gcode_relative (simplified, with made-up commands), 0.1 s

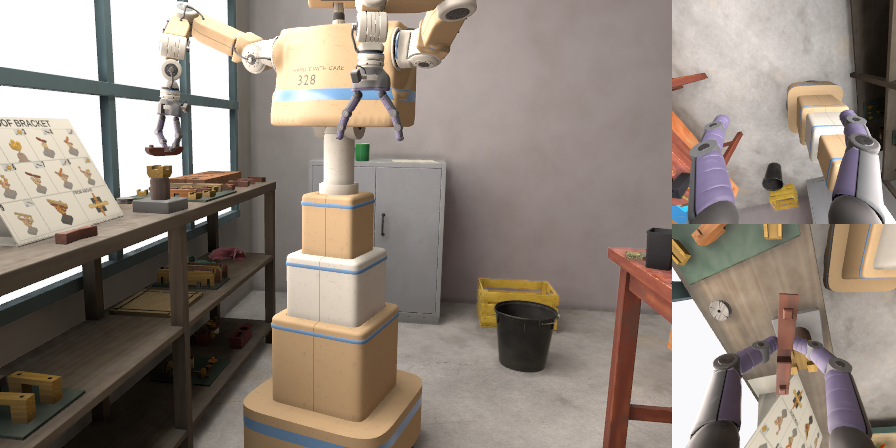R 237 -491 1015, 0 -10 -100, 7 99 -10, 12, tips 0 -13 145, 0 16 146. L 411 272 1066, 0 0 -100, 0 -100 0, 126, tips 0 75 146, 0 -74 147. Base. Camera 1616 779 1078, -89 -43 -17, -44 90 1

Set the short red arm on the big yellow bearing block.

T1 G91 G1 X14.1 Y6.7 Z-2.4 A-0.4 B-0.1 C4.9 S0.5
T2 G91 G1 X0.0 Y0.6 Z-0.1
